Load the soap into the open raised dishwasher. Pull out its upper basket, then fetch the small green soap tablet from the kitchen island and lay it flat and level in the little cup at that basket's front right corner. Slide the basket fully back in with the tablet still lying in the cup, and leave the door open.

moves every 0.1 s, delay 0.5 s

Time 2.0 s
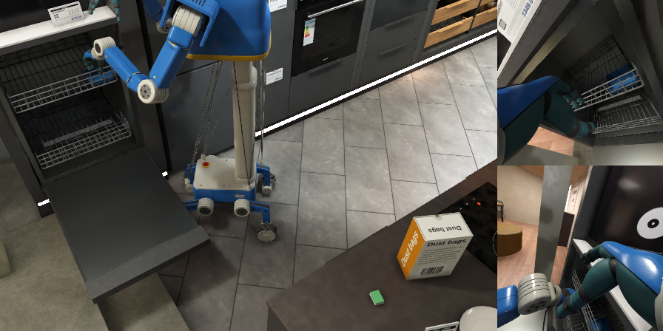C545 R345725699473584453404471504096t515488623i521606624m504606625e396763763 L318793702486598512581518444044t515482624i521424625m504423625e402769623

L496504518501504501500e491492513
L499501509e496496508
Le499499503
hold
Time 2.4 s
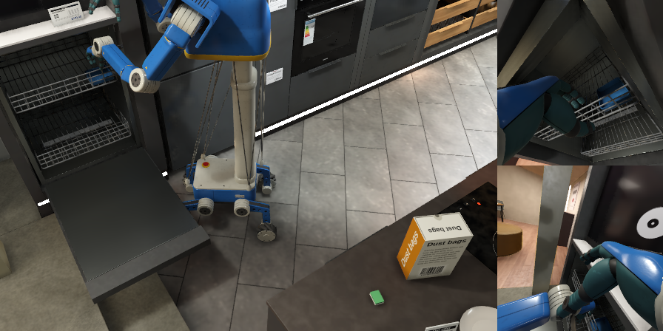C545 R345725699473584453404471504096t515488623i521606624m504606625e396763763 L313800725484597515571522433044t515482624i521424625m504423625e389762636

hold
hold
hold
hold
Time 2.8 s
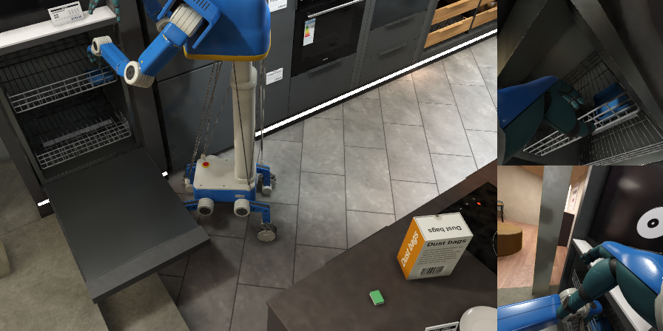C545 R345725699473584453404471504096t515488623i521606624m504606625e396763763 L311802730483597517568523431044t515482624i521424625m504423625e387760639

R502498499 L502498499
R503497498 L502497499
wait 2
R501499500
hold
L500500501
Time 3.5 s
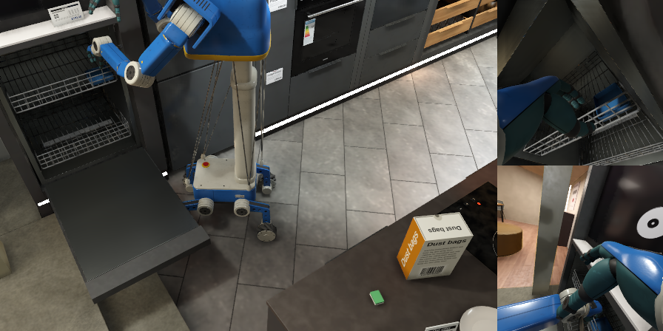C545 R345725699473584453404471504096t515488623i521606624m504606625e396763762 L311802730483597517568524431044t515482624i521424625m504423625e387760639

L496505508499500500500
L492513516498500499500
L488521523498500497500
L486527524498500497500
L490529518498500498500
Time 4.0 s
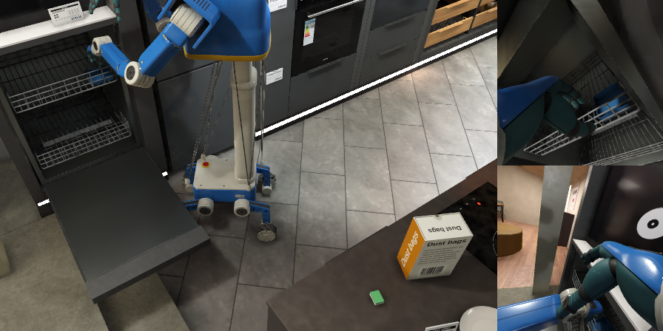C545 R346725699473584453404471504096t515488623i521606624m504606625e396763762 L311802729483597517569524431044t515482624i521424625m504423625e387760639

L496529509e495486527
L501529501e496489518
L503524495e497493509
L507516489e499502493
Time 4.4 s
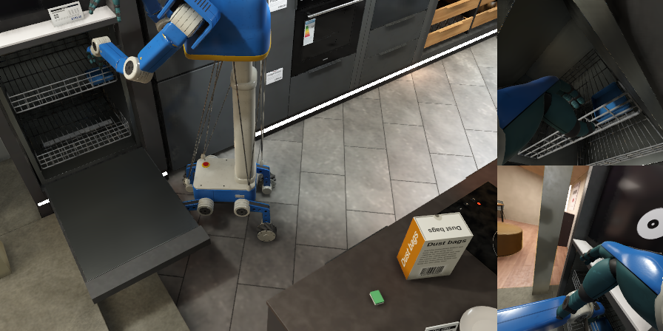C545 R346725699473584453404471504096t515488623i521606624m504606625e396763762 L308807735485598515569521431044t515482624i521424625m504423625e385757647

L510505483e501510477
L514501479
L517499476
L522499468499500499500i500503500
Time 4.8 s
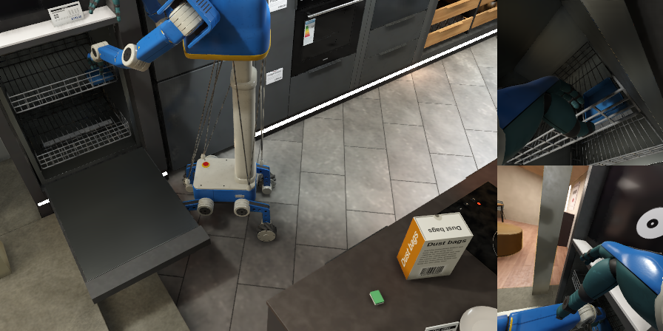C545 R346725699473584453404471504096t515488623i521606624m504606625e396763762 L305820740487598513569518430044t515482624i521424625m504423625e382751659

L527499460498500498500
L531499453i500504500m500501500
L533499449499500498500i500505500
L534500448498500498500
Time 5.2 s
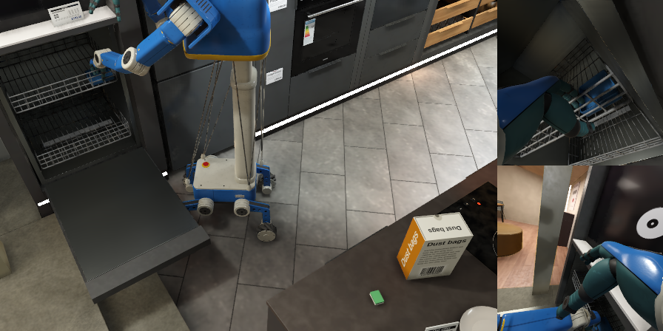C545 R346725699473584453404471504096t515488623i521606624m504606625e396763762 L308824735487598513569518430045t515482624i521421625m504423625e383754652

L534500448498500498500
L534500449498500498500i500505499
L534500449498500498500
L533500449498500498500
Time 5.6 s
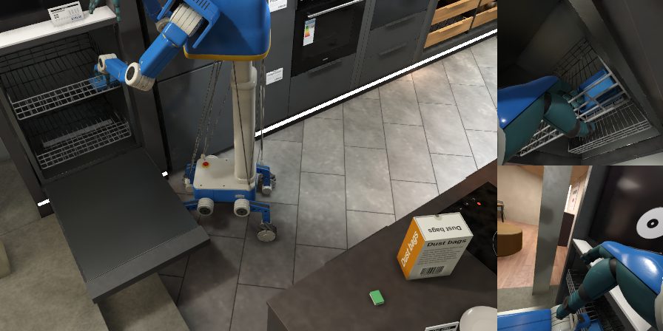C545 R346725699473584453404471504096t515488623i521606624m504606625e396763762 L318824720489599511570516430046t515482625i521421626m504423625e389762633

L533501449498500498500
L534501449498500498500i499503500m500499500
L533501449498500497500
L533501449
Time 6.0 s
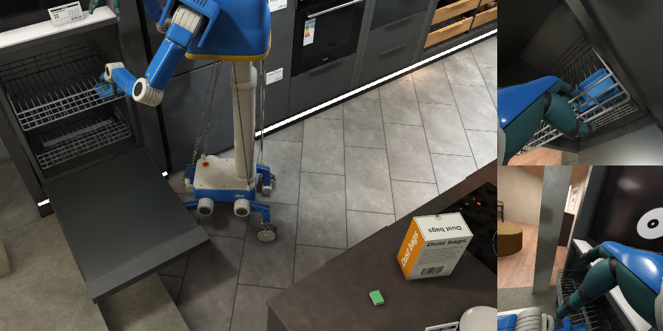C545 R346725699473584453404471504096t515488623i521606624m504606625e396763762 L331824700490599509570513430044t515483625i521423625m504424625e400764612

L533501449498500498500m500499501
L533502450498500498500
L531502453498500498500
L526502460498500498500
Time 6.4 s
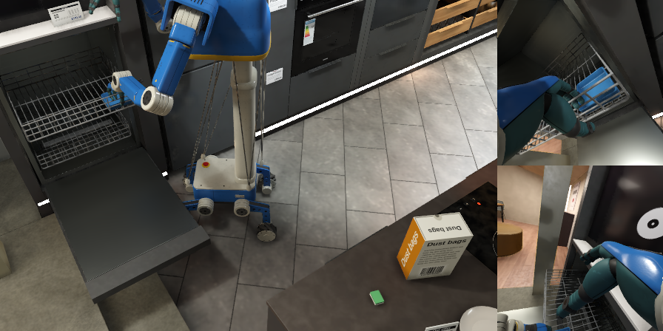C545 R346725699473584453404471504096t515488623i521606624m504606625e396763762 L344824680492599507570510430043t515483625i521424625m504424625e412761594

L518502471i500503500m500498501
L510502485
L503500496i501503501m499497501
L496494506m499496501
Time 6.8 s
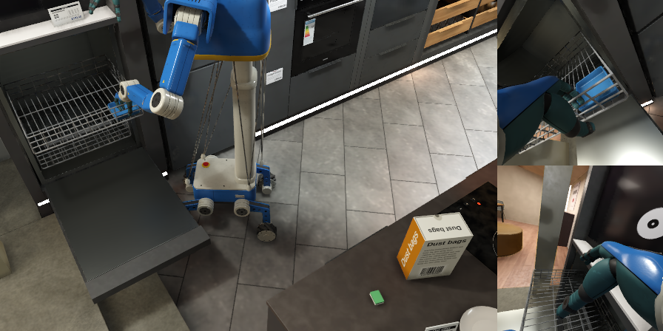C545 R346725699473584453404471504096t515488623i521606624m504606625e396763762 L357824660495600505571507429043t515483625i521424625m504424625e424751579

L493484510t500507500i501495501m500489501
L494467508t500511500i500488500m500484500
L496456498500498500500i500488499m501491499
L492459482500492500500m500497499
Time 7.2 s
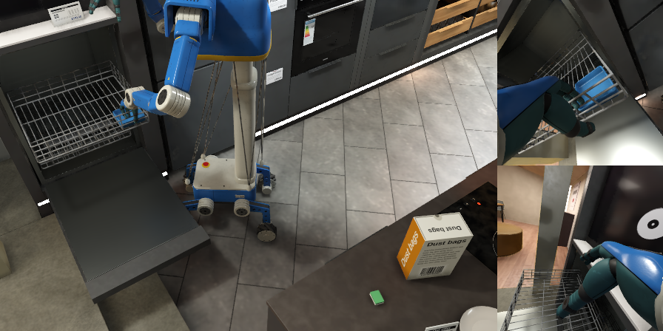C545 R346725698473584453404471504096t515488623i521606624m504606625e396763762 L365824648496600503571505429042t515483625i521425625m504426625e431743571

L487470466500486499500m500501500
L483483455501482499500m500501500
L480490452501480500500
L479494451500480500500
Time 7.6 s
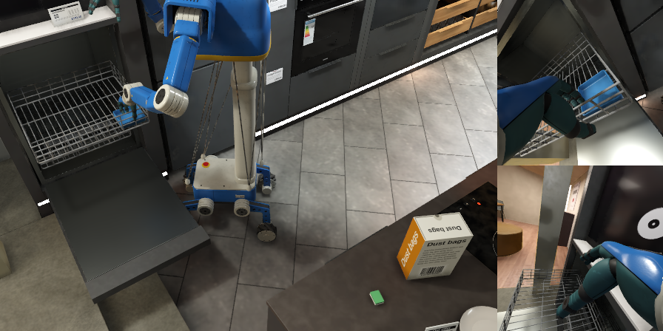C545 R345725699473584453404471504096t515488623i521606624m504606625e396763762 L363818650497600503571504429055t515488625i522420626m504415626e429741570

L480494451500479500500
L480493451500479500500
L481493452500480500500
L480493451499480500500
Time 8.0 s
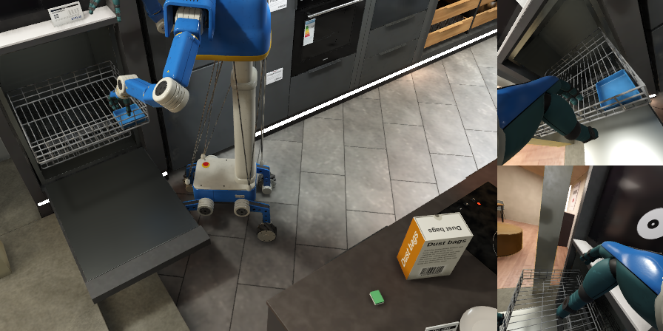C545 R346725699473584453404471504096t515488623i521606624m504606625e396763762 L357805636497600503583504445065t515493625i522413625m504413625e433729564

L480493452499480500500
L480493452500480500500
L481494452500480500500
L481493452500480500500
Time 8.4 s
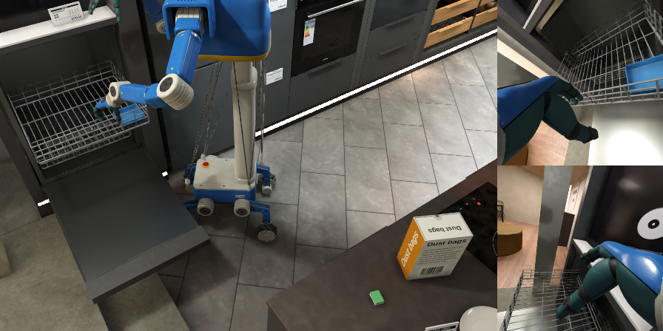C545 R346725698473584453404471504096t515488623i521606624m504606625e396763762 L349803618497600503595504468066t515494625i522413625m504413625e437726563

L480493452500479500500
L480493452500479500500
L480493451499480499500
L480493452499480499500
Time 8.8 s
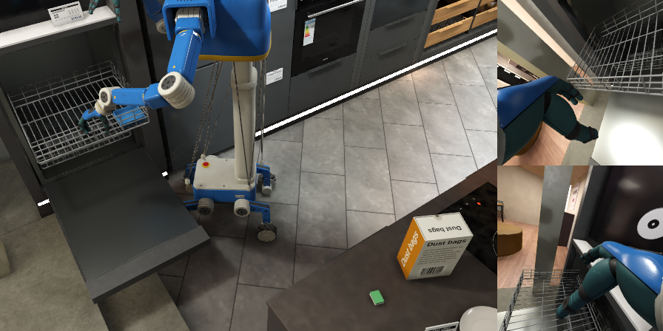C545 R346725699473584453404471504096t515488623i521606624m504606625e396763762 L341801598497600502600503495066t515494625i522413625m504413625e437724562

L480492452499480499500
L480493452500480500500
L480492452500480500500
L480493451499479499500
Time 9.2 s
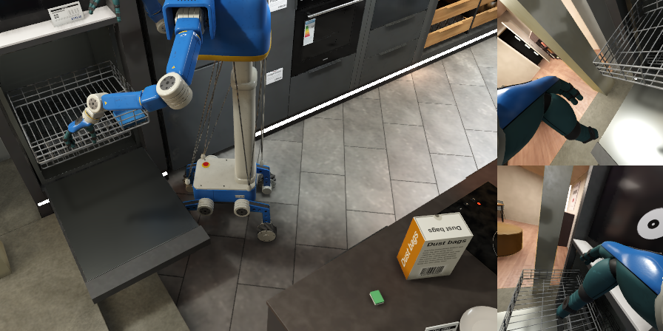C545 R346725699473584453404471504096t515488623i521606624m504606625e396763762 L332799578497600502597503524066t515494625i522413625m504413625e435726563

L481492452499480499500
L481493454499481499500
L483493458499482500500
L487494469499487500500
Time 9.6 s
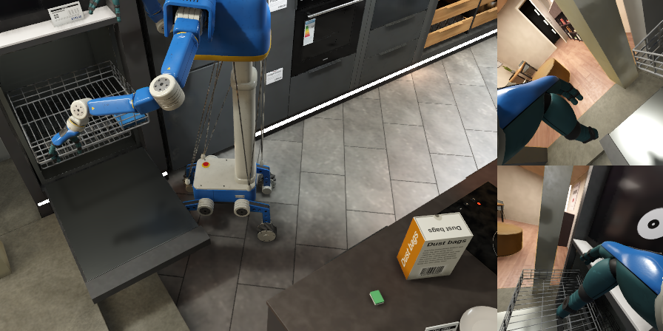C545 R346725699473584453404471504096t515488623i521606624m504606625e396763762 L324797558498600501587501550066t515494625i522413625m504413625e428728565

L492495479499491500500
L497496490
hold
L502497501499500500500
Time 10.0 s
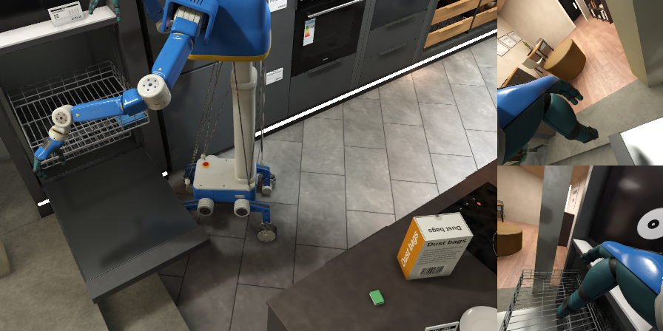C545 R346725699473584453404471504096t515488623i521606624m504606625e396763762 L316795538499600501569500572066t515494625i522413625m504413625e415731570

hold
L501498501
B499502503
B496508511
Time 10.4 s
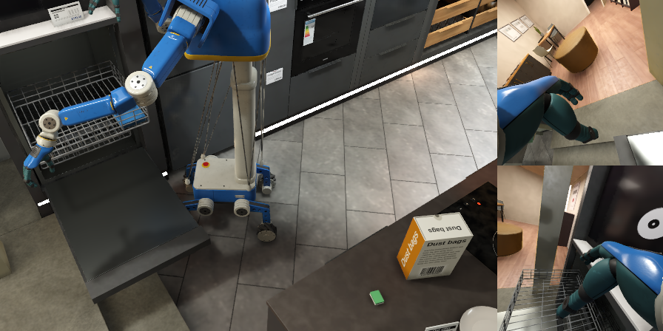C545 R346725699473584453404471504096t515488623i521606624m504606625e396763762 L311794528499600501558499581066t515494625i522413625m504413625e405731574

B491516522
B487524532
B483531543
B479538552
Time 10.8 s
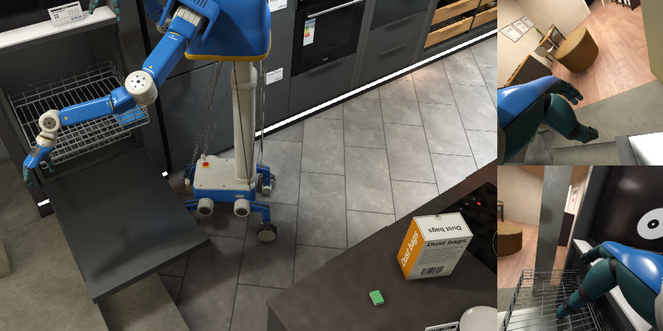C545 R346725699473584453404471504096t515488623i521606624m504606625e396763762 L311794528500600500558500581066t515494625i522413625m504413625e405731574

B474543561
B471548568
B468552575
B467555579
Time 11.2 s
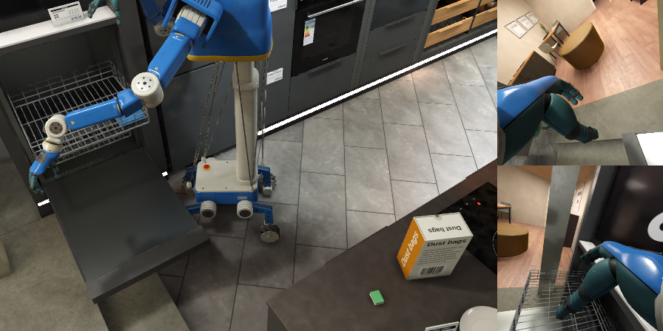C545 R348725689476584451404471498096t515488623i521606624m504606625e395763752 L323793516500600499554500584066t515494625i522413625m504413625e415731565

B465556582
B464557583
R502498503499500500500 B465556582
B466556581
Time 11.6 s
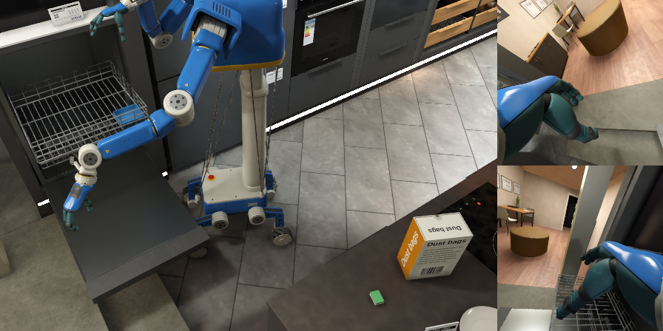C545 R361725649484584448406471482096t515488623i521606624m504606625e396763722 L366794475500600500538500592066t515494625i522413625m504413625e447731541

B468553577
B470550571
B472545566
B476540558
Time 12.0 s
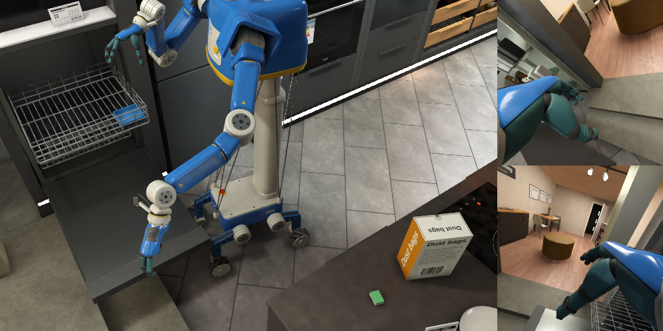C545 R389725602497584446413471461096t515488623i521606624m504606625e406763683 L435794434499600501516500599066t515494625i522413625m504413625e498731518

B480534549
B485528538
B489520529
B493512518
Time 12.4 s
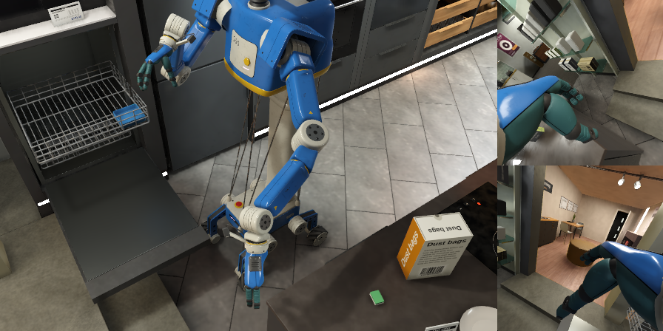C545 R426725566509584446424471442096t515488623i521606624m504606625e424763648 L508794412499600500494500600066t515494625i522413625m504413625e550731508

hold
L496496504
hold
hold
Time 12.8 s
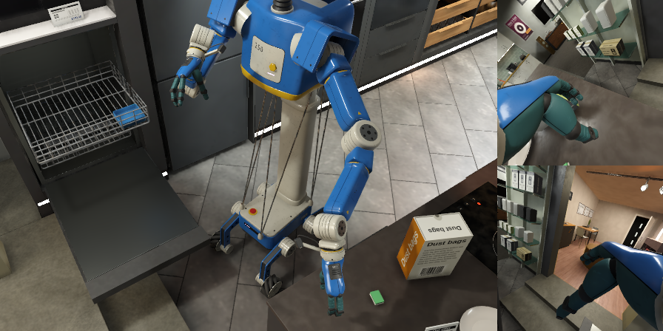C545 R456725546517584448434471431096t515488623i521606624m504606625e442763626 L561794406499600500478500598066t515494625i522413625m504413625e590731508

hold
R505498499
hold
hold
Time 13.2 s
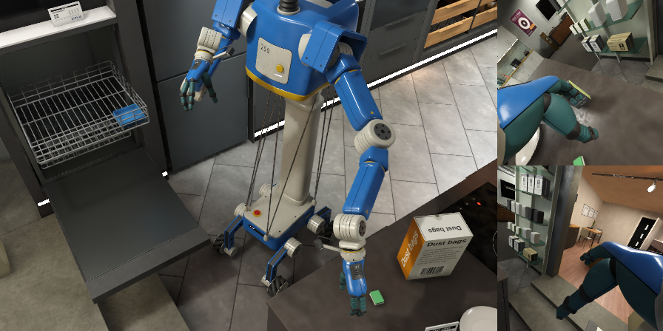C545 R459725544518584448435471430096t515488623i521606624m504606625e443763625 L567794407499600500476500597066t515494625i522413625m504413625e593731508

hold
hold
R499507505501500498500 L505501507t500498500i500503500m500502500
R501516507502501496500 L514505512t500496500m500501500
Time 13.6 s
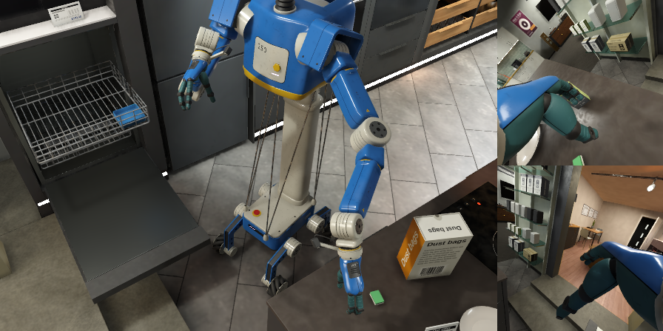C545 R459725544519584448435471430096t515488623i521606624m504606625e443763624 L566794407499600500476500597066t515494625i522413625m504413625e592731508

R503528509503501494500 L524511519t500488500i499508500m500504500
R504537511504502492500 L531515524t500497500i500503500m500502500
R504545513505502490500 L536519528500499500500t500502500i500499500
R503547513506502490500 L538519529
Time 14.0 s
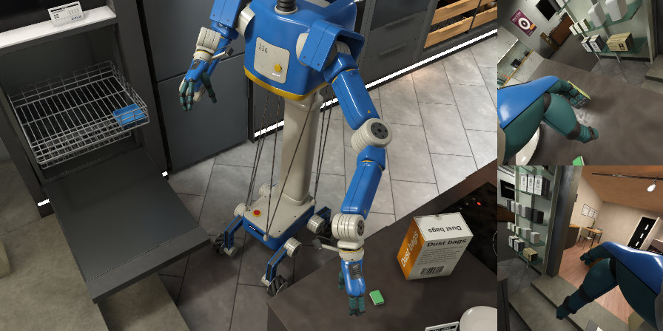C545 R459725544518584448435471430096t515488623i521606624m504606625e443763624 L567794407499600500476500597066t515494625i522413625m504413625e592731508

R502546513506502490500 L537519529t500503500
R502541511505502491500 L534518528
R501531509504502493500 L528515523
R501520506502501495500 L521511517
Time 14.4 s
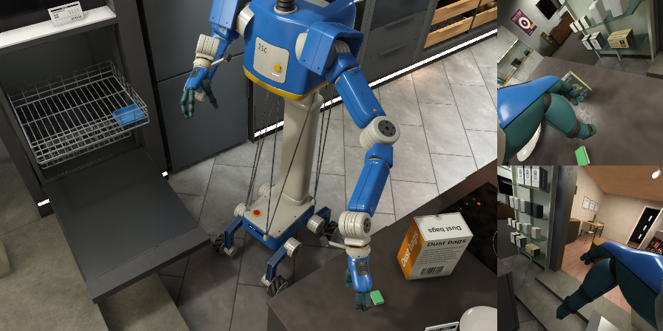C545 R460736546524584452432479430096t515488623i521606624m504606625e448769632 L575799413500600500476500597053t515486625i521419625m504416625e601732513

R500509504 L512506510
R499503502 L506502506
L501499502
hold
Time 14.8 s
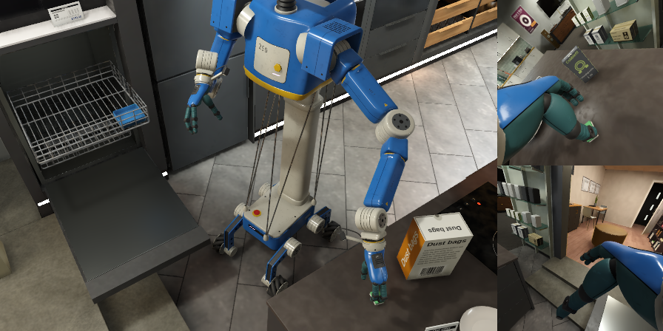C545 R462754551535583457428494431096t515488623i521606624m504606625e457776647 L590807424500600500475500597059t515490625i521416625m504416625e615732522

hold
hold
hold
hold
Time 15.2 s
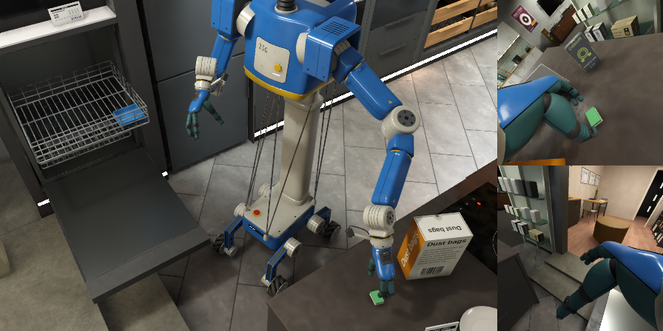C545 R462760552538583459427499431096t515488623i521606624m504606625e459778651 L596811428499600500475500597059t515491625i521416625m504416625e619732525

hold
R499498502 L499497502
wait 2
R500499502 L500498502
hold
L501499501
L502505499t500495500i500504500m500502500
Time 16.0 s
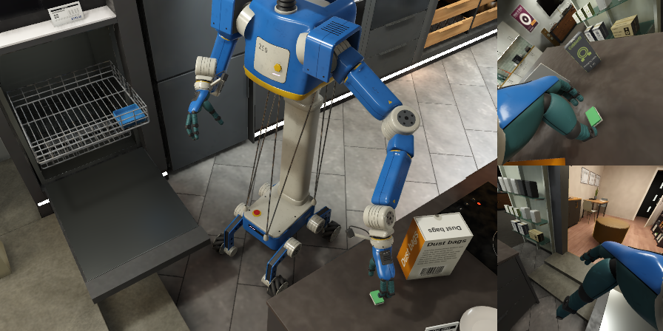C545 R462760552538583459427499431096t515488623i521606624m504606625e459778651 L596811429500600500475500597059t515491625i521416625m504416625e619732525

L504513496500499499500t500498500i500502500
L505519494t500493500i500505500m500503500
L505522494t500500499i500499500m500501500
L503520496t500501500i500499500
L502516499
L501512501
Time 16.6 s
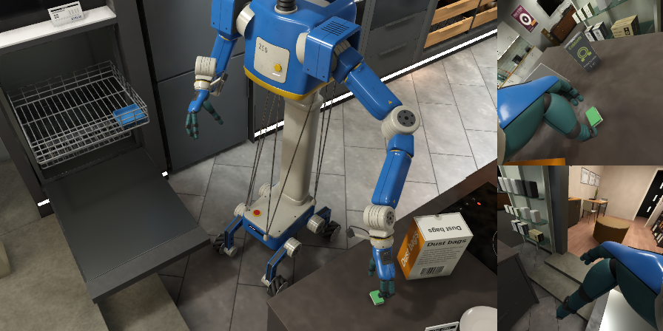C545 R462760553538583458427499431096t515488623i521606624m504606625e459778651 L596812428500600500475500597058t515490625i521417625m504416625e618733525

L500510502
L500505502
hold
hold
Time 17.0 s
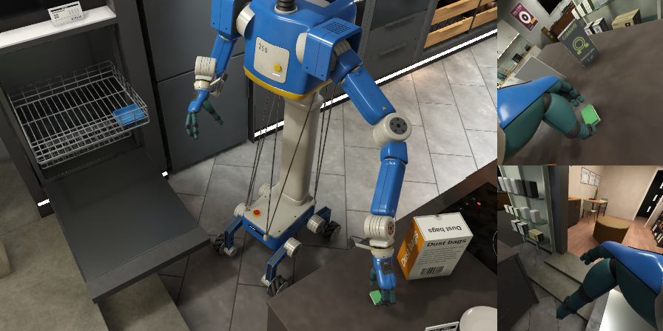C545 R462760552538583459427499431096t515488623i521606624m504606625e459778651 L598821426500600501474500597053t515487624i521419625m504418625e612738523

Lt500495500i500505500m500505500
L500498501
Li500505500m500505500
L500499501t500496500i500505500m500505500
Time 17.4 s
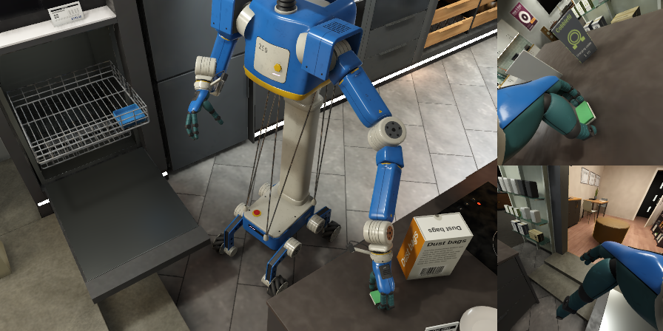C545 R462760553538583458427499431096t515488623i521606624m504606625e459778651 L598826426501600500474500597055t515488625i521419625m504418625e609741523

Lt500496500i500505500m500505500
Lt500495500i500505500m500505500
Lt500495500i500505500m500505500
Lt500499500i500505500m500505500
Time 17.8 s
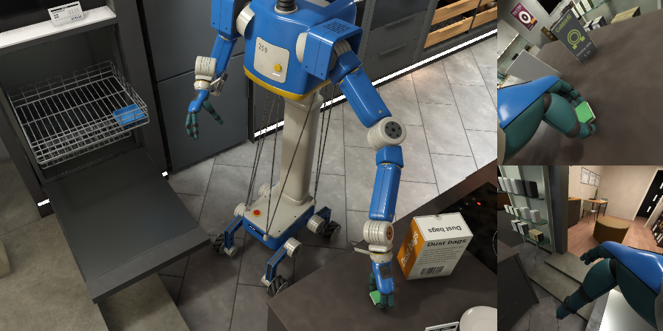C545 R462760553538583459427499431096t515488623i521606624m504606625e459778651 L598826425500600500474500597046t515484625i521423625m504423625e609741523

Lt500495499i500502500m500501500
Lt501490498i500504499m500501499
Lt501485497i500506498m500502498
Lt501487498
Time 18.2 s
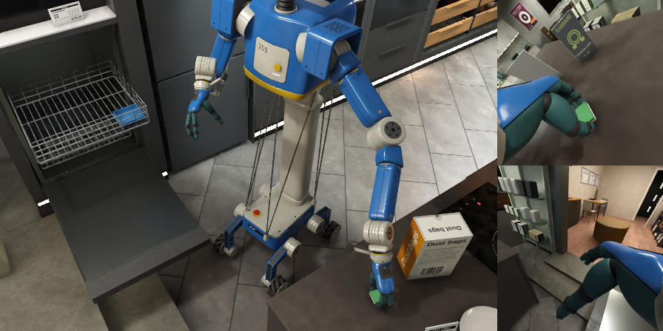C545 R462760553538583458427499431096t515488623i521606624m504606625e459778651 L598826425500600500474500597039t515482625i521428625m504428625e609741523

Lt501487498i499508498m500505499
hold
hold
hold
hold
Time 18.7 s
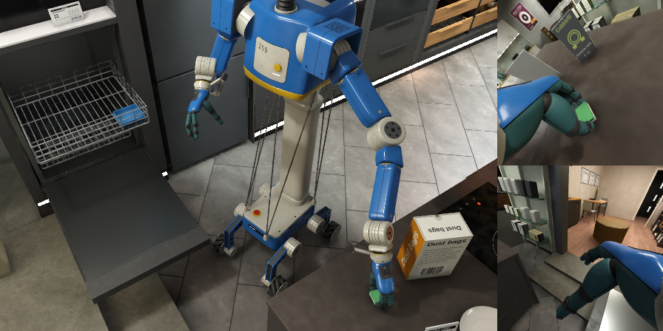C545 R462760553538583458427499431096t515488623i521606624m504606625e459778651 L598826425500600500474500597037t515480624i522429625m504428625e609741523

hold
L500497501
L500488502e506492499
L499477502e513485500
L497462504499502500500
L493453510500503500500
L483453520500507500500
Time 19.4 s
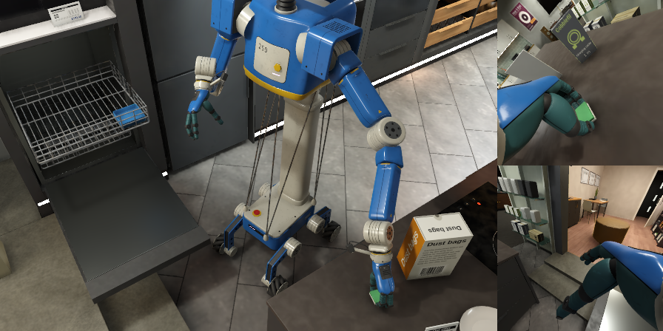C545 R462760553538583458427499431096t515488623i521606624m504606625e459778651 L598826425500600500474500597037t515480624i521429625m504429625e609741523

L473463531500512500500
L465477538500515500500
L461487541500516500500
L459493543501517501500
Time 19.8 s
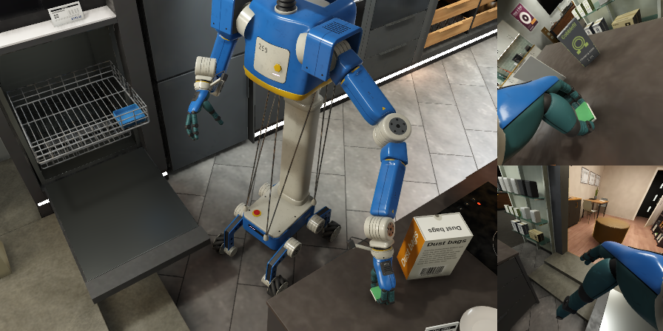C545 R462760552538583459427499431096t515488623i521606624m504606625e459778651 L598818426501600500475500597037t515480624i521429625m504429625e614736523

L459495543501518501500t500487498e510487507
L460494543500518500500
L461494543500517500500
L461494543501517500500
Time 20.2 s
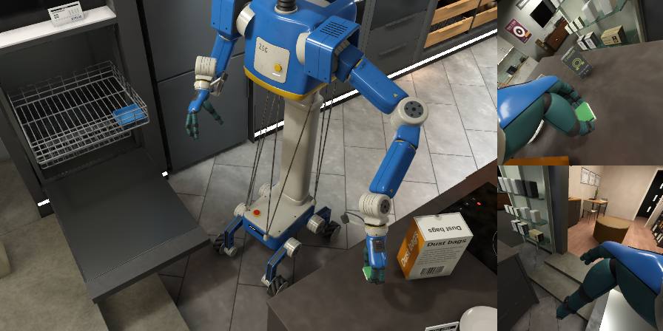C545 R462760553538583458427499431096t515488623i521606624m504606625e459778651 L586803438501600499492501600037t515480624i521429625m504429625e627723529

L460494543501517500500
L460494543500517500500
L460494542500517501500
L460494543500517501500e496502496
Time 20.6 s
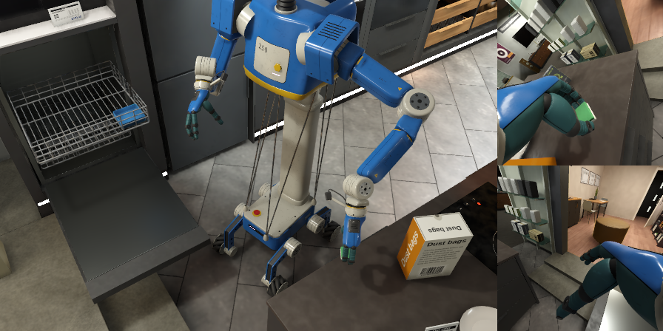C545 R462760552538583459427499431096t515488623i521606624m504606625e459777651 L570802455501600499516501599037t515480624i521429625m504429625e630719532

L460495543500517500500
L460494543501517500500
L460494543501518500500
L460494543501517501500
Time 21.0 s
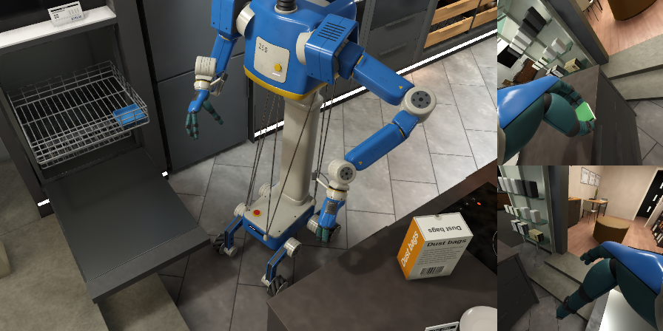C545 R462760553538583459427499431096t515488623i521606624m504606625e459777651 L556800470501600499536500593037t515480624i521429625m504429625e631719533

L460494543500517501500
L462494540500516500500
L466495537500515500500
L473496529500512500500
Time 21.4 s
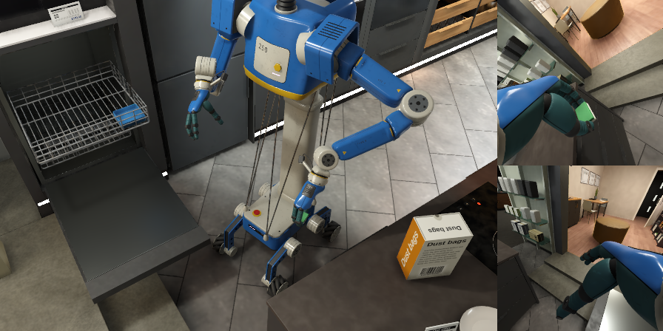C545 R462760553538583459427499431096t515488623i521606624m504606625e459777651 L540798487501600499557500582037t515480624i521429625m504429625e629722531

L482497520500508500500
L491497511
L498498505501501501500
hold
